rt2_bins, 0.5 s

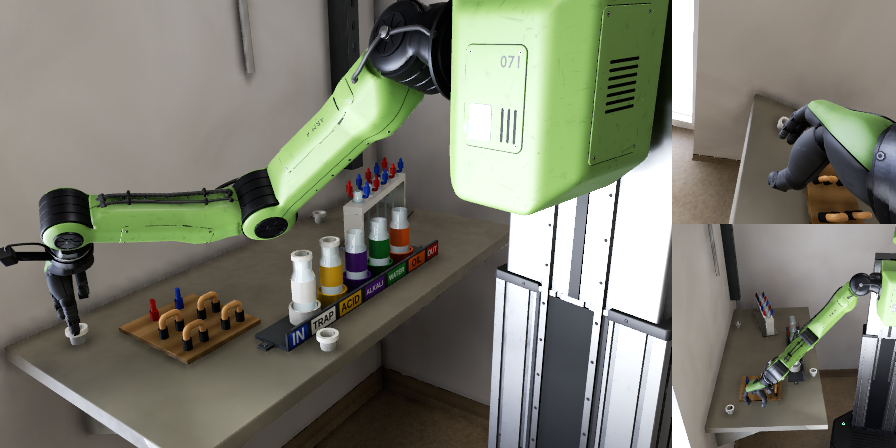R 475 -554 899, 0 0 -100, -12 -99 0, 52, tips 14 13 124, 24 80 125, 6 80 125, -10 40 66. Base. Camera 643 404 1344, -56 -76 -33, -79 61 -4

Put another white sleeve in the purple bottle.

0 112 49 98 129 128 114 116 128 128 128 128 128 128 128 128 128 128 128 128 128 128 128
